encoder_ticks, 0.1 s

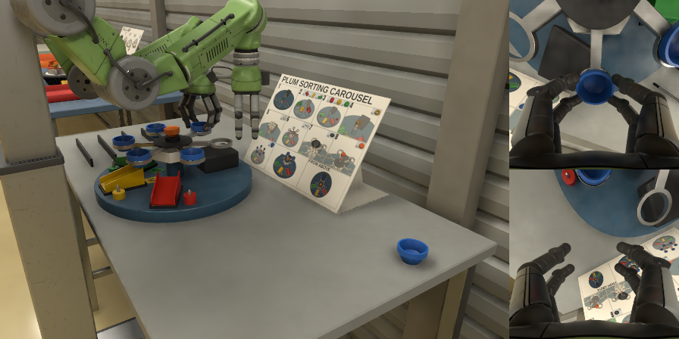R joints -10 -49 74 91 112 158 61, 342 -152 198, 0 0 -100, 50 87 0, 66, tips 19 -41 147, 18 41 147, -18 41 146, -18 -41 146. L joints -18 -29 41 105 111 159 68, 344 111 143, 0 0 -100, -49 87 0, 43, tips 19 32 146, 18 -27 146, -18 -25 145, -18 29 146. Torso joints 808. Base. Camera -148 -969 489, 49 78 -39, 85 -53 0
1937,1486,2892,3088,3318,3844,2745,66,19,-41,147,18,41,147,-18,41,146,-18,-41,146,1844,1718,2512,3243,3309,3854,2825,43,19,32,146,18,-27,146,-18,-25,145,-18,29,146,808,0,0,2048

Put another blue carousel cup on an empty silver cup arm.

1937,1487,2892,3088,3318,3844,2745,66,19,-42,147,18,41,147,-18,41,146,-18,-41,146,1845,1728,2488,3252,3323,3839,2837,28,18,26,145,18,-13,142,-18,-14,142,-18,13,142,808,0,0,2048
